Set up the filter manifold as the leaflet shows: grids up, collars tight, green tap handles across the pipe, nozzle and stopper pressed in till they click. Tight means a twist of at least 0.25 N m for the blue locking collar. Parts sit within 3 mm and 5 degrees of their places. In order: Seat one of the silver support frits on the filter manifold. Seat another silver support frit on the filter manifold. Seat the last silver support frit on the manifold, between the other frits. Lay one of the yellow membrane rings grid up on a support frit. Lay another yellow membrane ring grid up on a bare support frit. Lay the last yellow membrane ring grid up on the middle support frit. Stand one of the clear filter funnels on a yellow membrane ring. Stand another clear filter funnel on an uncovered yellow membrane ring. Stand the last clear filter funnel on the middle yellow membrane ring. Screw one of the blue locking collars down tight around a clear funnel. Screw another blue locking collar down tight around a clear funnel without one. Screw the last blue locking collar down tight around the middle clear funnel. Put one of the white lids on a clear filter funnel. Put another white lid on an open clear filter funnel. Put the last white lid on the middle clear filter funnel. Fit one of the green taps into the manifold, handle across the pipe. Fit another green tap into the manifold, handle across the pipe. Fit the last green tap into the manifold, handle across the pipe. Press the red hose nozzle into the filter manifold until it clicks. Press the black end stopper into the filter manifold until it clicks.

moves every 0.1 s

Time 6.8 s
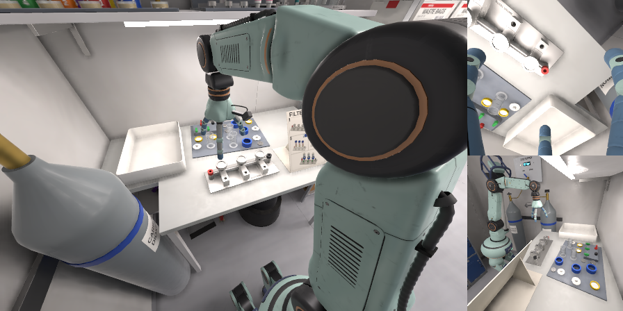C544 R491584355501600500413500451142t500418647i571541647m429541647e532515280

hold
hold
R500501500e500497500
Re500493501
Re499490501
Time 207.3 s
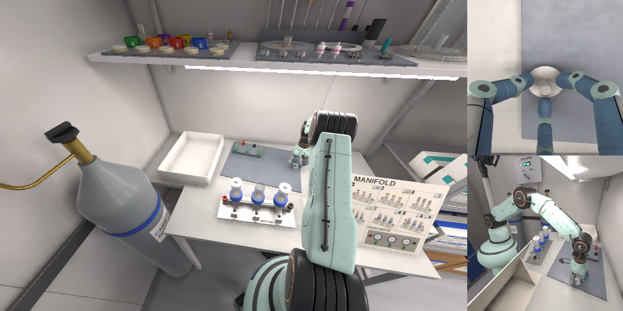C544 R595673410500600500422501563031t500476646i520512646m479512646e569565342

hold
Rt500511500i491494500m510495500
hold
Rt500511500i491495500m510495500
Rt500508496i489494494m511494494
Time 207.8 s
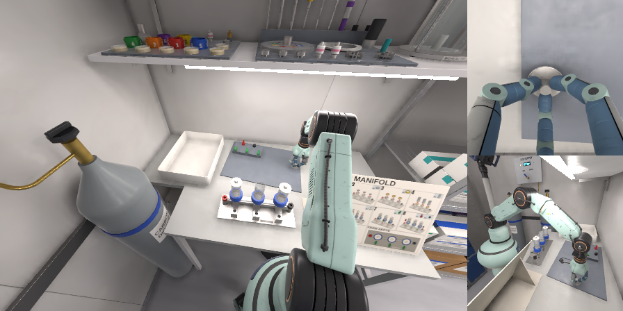C544 R595673410501600500422500563013t500486647i513507647m488507647e569565342

Rt500519488i475486482m524486482
Rt500525483i469482473m530482474
Rt500520487i474485480m525486481
Rt500520488i474484480m525486481
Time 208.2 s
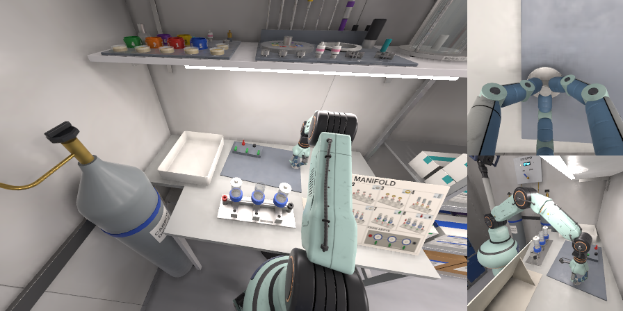C544 R595673410500600500422500563009t500488645i511507645m489506645e569565342

R498496498
R494489494i473484479m526485480
R486481487
R477474478
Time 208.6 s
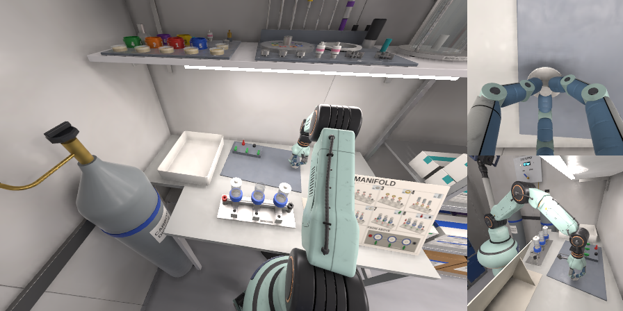C544 R590667406501600500422500563009t500488645i511507645m489506645e566559339

R470469470t500522486i472483477m527485478
R465466464t500525484i469481473m530483474
R462466462t500527481i466480469m533481470
R461466462499499501500t500529479i465479466m534480468
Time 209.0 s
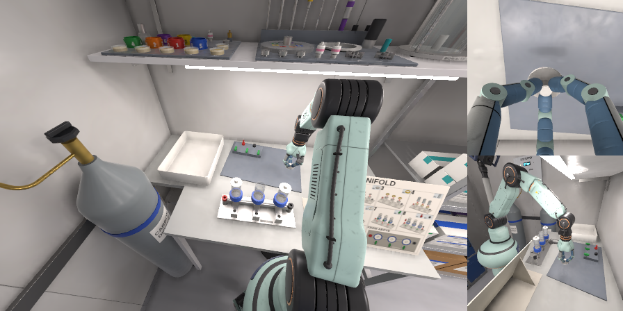C544 R575653390501600501422500562009t500488645i511507645m489506645e557539327

R461466462
R462467462t500528480
R461466462
R462467462499499501500
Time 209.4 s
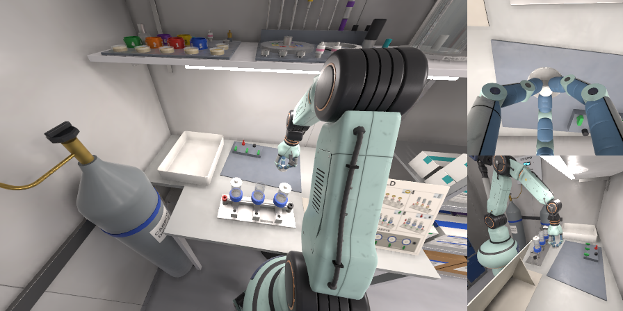C544 R558639374501600501421500562009t500488645i511506645m489506645e547524309

R461467461
R461468461
R460472461
R461477461
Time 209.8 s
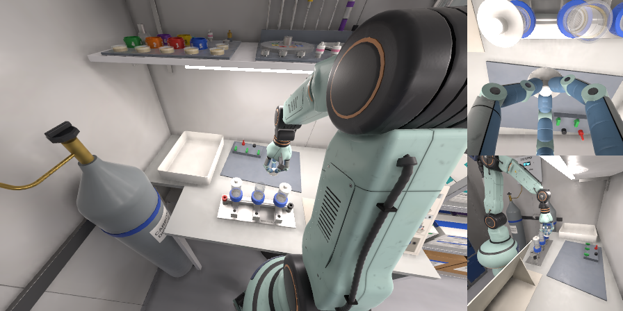C544 R541626357500600501421500561009t500488645i511506645m489506645e541514288

R463485464499499501500
R469495470
R476504477
R485509486
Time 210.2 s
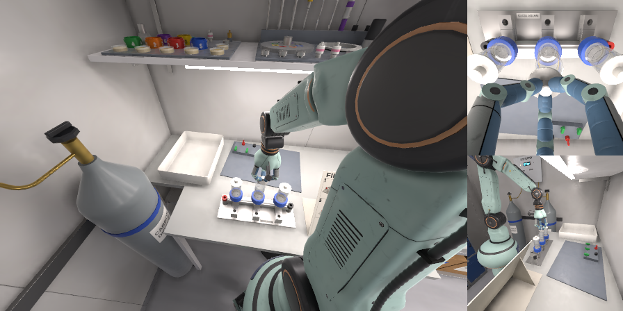C544 R530625345500600501420500561009t500488645i511506645m489506645e539511276

R493509494t500526482i467479469m532482471
Rt500523485i470481474m530484476
R500501500t500520488i474483479m525486481
hold
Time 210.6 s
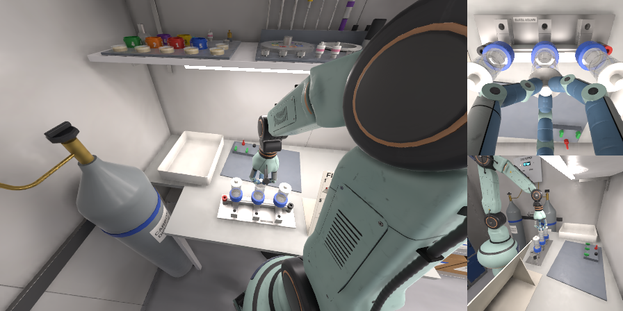C544 R529627344500600500421500561009t500488645i512506645m489506645e538511276

hold
R500505500
R499509500
R499509500
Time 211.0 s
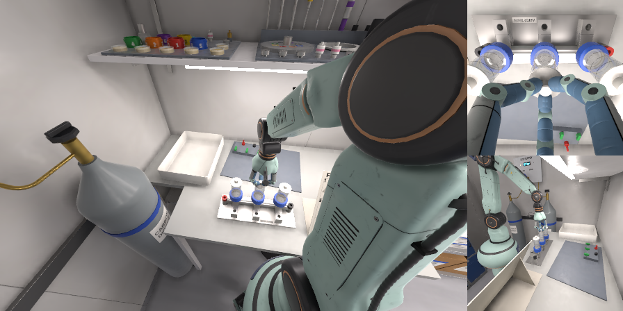C544 R528629343500600500421500561009t500488645i512506645m489506645e538511277

R500507500
R500505500t500523486i472483477m527486480
Rt500526483i468482473m529485477
Rt500525484i469482474m529485478
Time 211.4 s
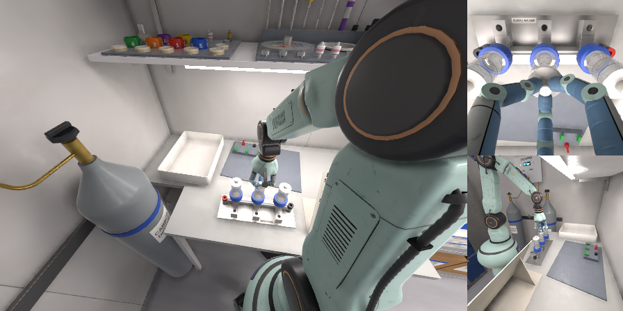C544 R528630343500600500421500561009t500488645i512506645m490506645e538512278

Rt500525483i469482473m529484476
Rt500521488i474485480m525486482
Rt500507497i490494495m509495495
Rt500499500i501500500m499500500
Rt500497500i503501500m497501500
Rt500495500i504502500m496502500
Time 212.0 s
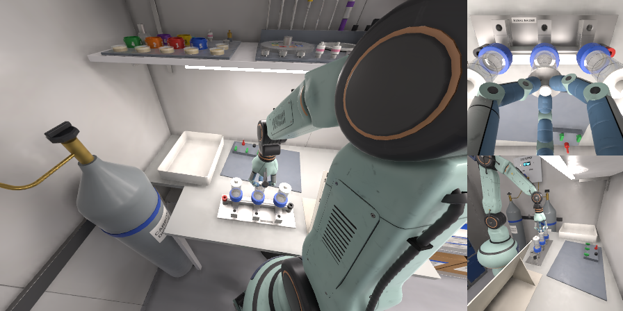C544 R528630343500600500421500561014t500485645i514507645m487507645e538511279

hold
hold
Rt500498500i501501500m498501500
R500499501i501501500
R499490504m499501500
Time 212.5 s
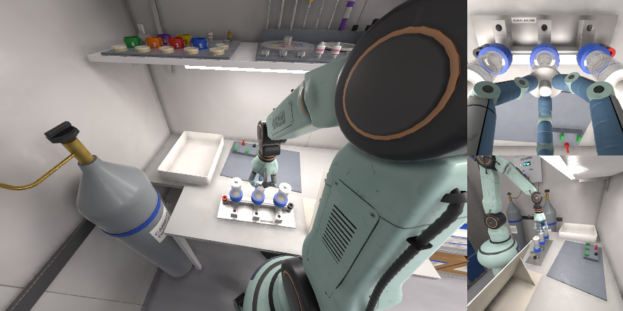C544 R528631344500600500421499561021t500481645i517509646m484509645e538512279

R498483509500501500500t500499501i501501501m498501501
R493486524501505500500t500498501i501501501m498501501
R489495541501510499500i501502501m498501501
R486507552501514499500
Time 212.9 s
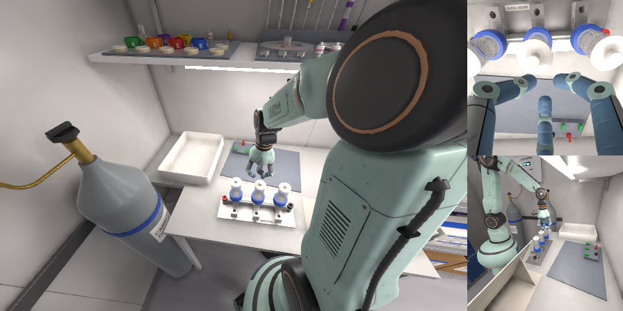C544 R526625354500600501426500567025t500479646i518510646m483510646e537513284

R484516557502517500500i501501500
R484521558503520501500
R485523558504522501500
R485524557505523500500
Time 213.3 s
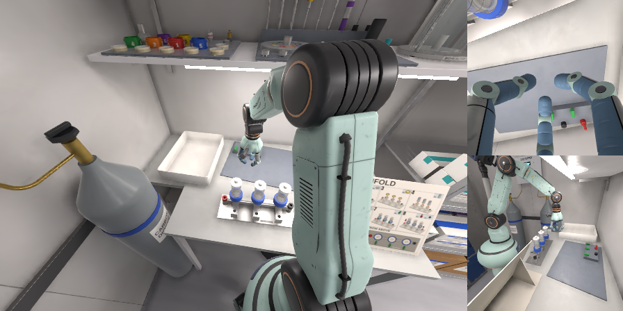C544 R519633379501600504448498585026t500479646i519511646m482510646e532523306

R484525557505524501500
R484525557505525502500
R485525557505525502500
R485525557505524502500
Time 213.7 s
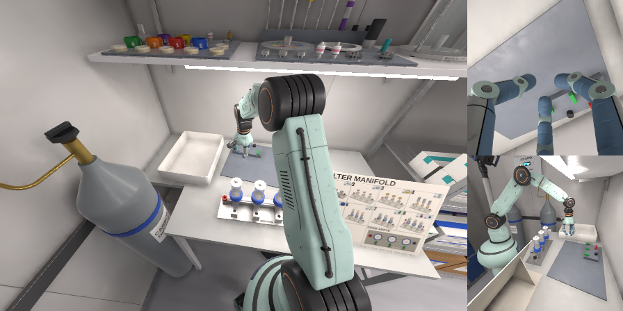C544 R512644404503600508482492598026t500479646i519511646m482510646e527539326

R485525557505522502500
R485524556504521502500
R486524553504519502500
R488522545504516502500
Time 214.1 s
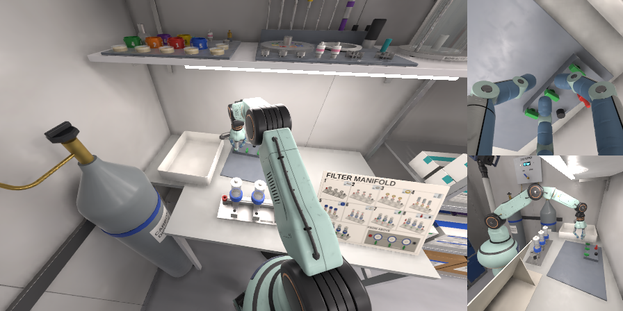C544 R506654428504599512514488598026t500479646i519511646m482510646e522563342

R490520535504512501500
R493517524503507501500
R496514515
R499507507
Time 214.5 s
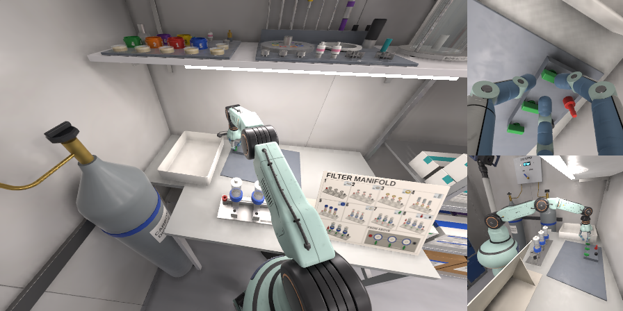C544 R503661440504599514526485596026t500479646i519511647m482510646e521582348

R500503502
hold
hold
R501509502
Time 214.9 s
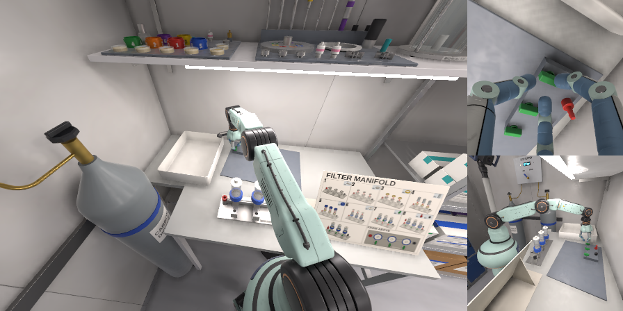C544 R503662440504599515525485595026t500479646i519511647m482510646e521583349

R503517504
R503518503
R502514501
R501507501
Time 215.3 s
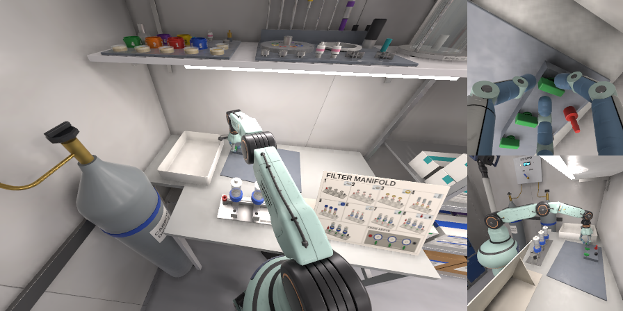C544 R504669441504599515525485596026t500479646i519511646m482510646e521588350

R500503501
hold
hold
Rt500504500i496498500m504498500
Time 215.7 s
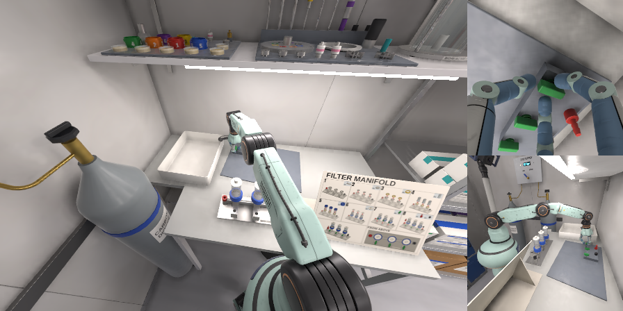C544 R504670442504599515525485596026t500479646i519511646m482510646e521590350

hold
Rt500504500i496498500
Rt500504500i496497500m504498500
Rt500502500i497498499m503498499
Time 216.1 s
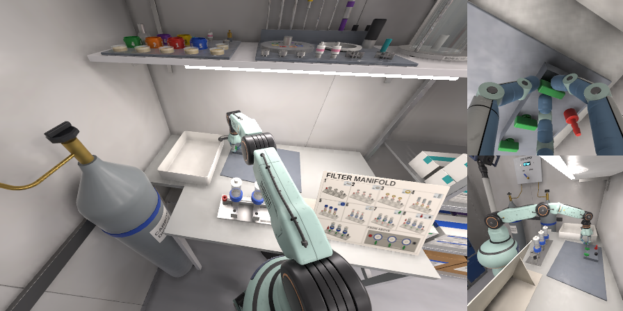C544 R504669442504599515525485596016t500484646i514508647m487508646e521589350

Rt500505498i493496497m507496497
Rt500501499i498499499m501499499
Rt500504499i494497498m505497498
Rt500507497i491495495m508495495
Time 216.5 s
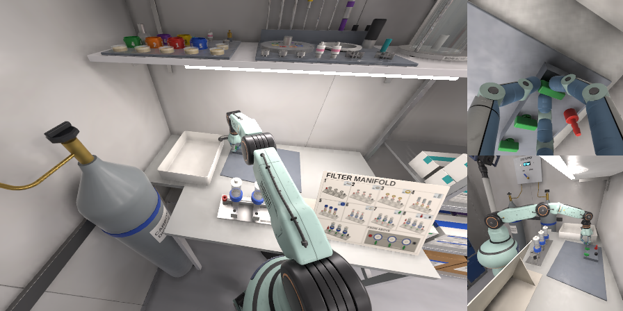C544 R504669442504599515525485596013t500485646i512507646m488507646e521589350

Ri490494495m510495495
R500498500
R500490500
R500479498
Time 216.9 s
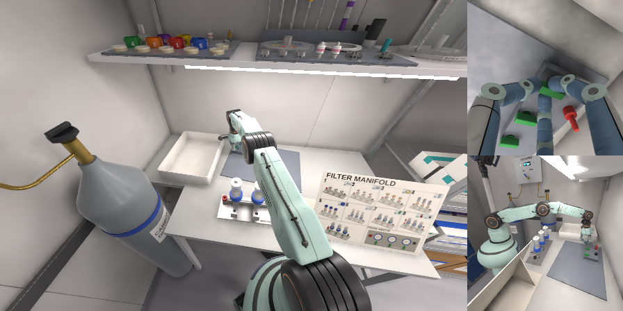C544 R504666441504599515525485596011t500486646i512506646m488506645e521588350

R498468490
R496462480
R492466463
R488472448
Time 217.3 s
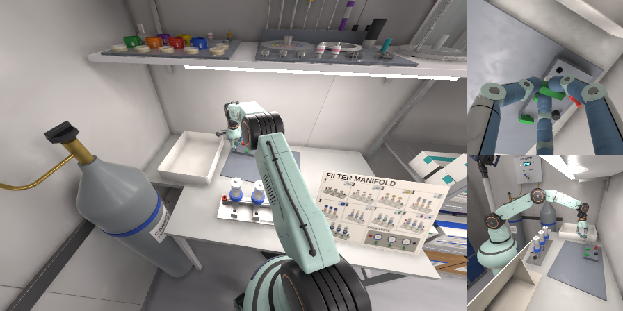C544 R501652429504599516525484595011t500486646i512506646m488506645e520566343

R487477440500499500500
R487480439499498500500
R487481439
R487481439499498499500
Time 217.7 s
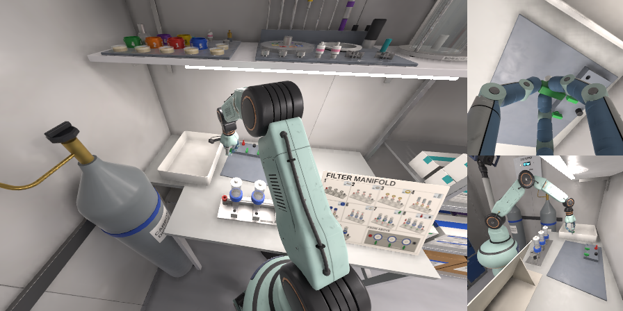C544 R496643403503599516523483596011t500486646i512506646m488506645e519540325

R487481438499498499500
R487481438498498500500
R487482439498498500500
R487482440499498500500
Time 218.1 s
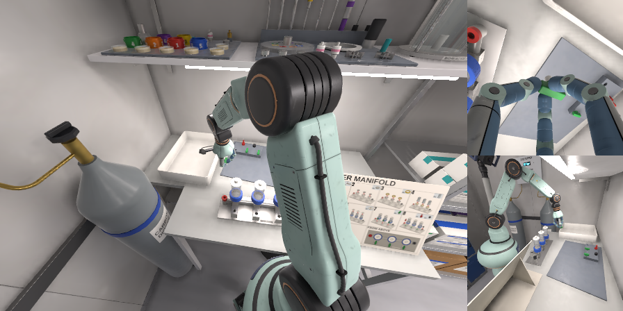C544 R490635376503599517520483597011t500486646i512506646m488506645e520525306

R487484439499498500500
R487487437498497500500
R490494437
R495503439498498500500
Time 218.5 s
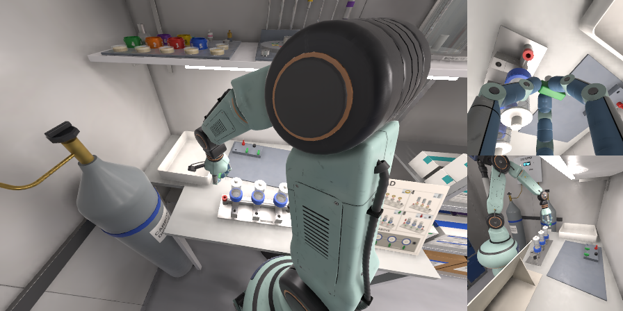C544 R486631349502599516516483597011t500486646i512506646m488506645e524516287

R503514445499498500500
R511523454499498500500
R521532469499498500500
R528538482
